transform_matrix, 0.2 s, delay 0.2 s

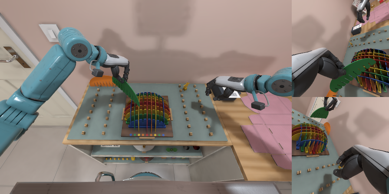R 449 -298 215, 11 9 -99, 77 63 14, 20, tips 15 30 124, 21 64 125, 4 64 125. L 492 96 272, 0 -5 -100, -70 71 -4, 0, tips 15 -39 124, 21 -51 126, 5 -52 125. Base. Head 0 52. Camera 121 0 625, 61 0 -79, 0 -100 0
right matrix: -0.632 0.767 0.110 0.449 0.775 0.626 0.092 -0.298 0.001 0.143 -0.990 0.215; gripper: 0.020; thumb: 0.015 0.030 0.124; index: 0.021 0.064 0.125; middle: 0.004 0.064 0.125
left matrix: -0.716 -0.698 0.004 0.492 -0.697 0.715 -0.051 0.096 0.033 -0.039 -0.999 0.272; gripper: 0.000; thumb: 0.015 -0.039 0.124; index: 0.021 -0.051 0.126; middle: 0.005 -0.052 0.125
base: 0.000 0.000 0.000
head: -0.001 0.908

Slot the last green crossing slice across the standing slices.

right matrix: -0.632 0.767 0.110 0.449 0.775 0.626 0.092 -0.298 0.002 0.143 -0.990 0.215; thumb: 0.015 0.029 0.124
left matrix: -0.890 -0.455 -0.005 0.480 -0.454 0.888 -0.073 0.030 0.038 -0.063 -0.997 0.269; thumb: 0.016 -0.051 0.120; index: 0.020 -0.043 0.123; middle: 0.005 -0.050 0.124
head: -0.003 0.907
